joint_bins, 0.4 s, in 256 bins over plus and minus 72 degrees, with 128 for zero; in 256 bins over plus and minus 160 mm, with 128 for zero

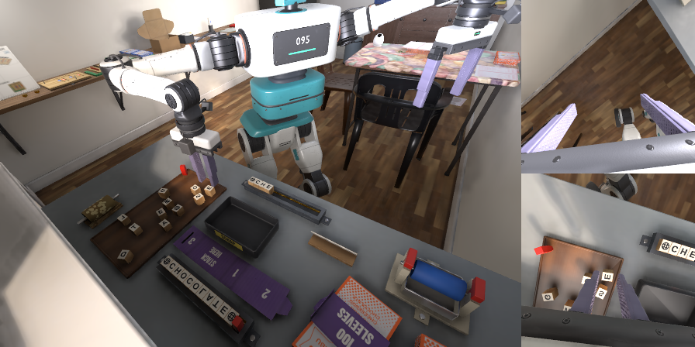R joints 102 93 -103 124 -91 90 -97, 321 -412 64, 0 0 -100, 78 63 0, 36. L joints 118 42 -102 90 -69 98 -133, 481 229 228, 0 0 -100, 0 -100 0, 128. Torso joints 284. Camera 873 -435 526, -71 25 -66, 39 92 -8

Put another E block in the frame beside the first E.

122 127 124 127 123 119 127 71 128 128 128 128 128 128 128 255 128
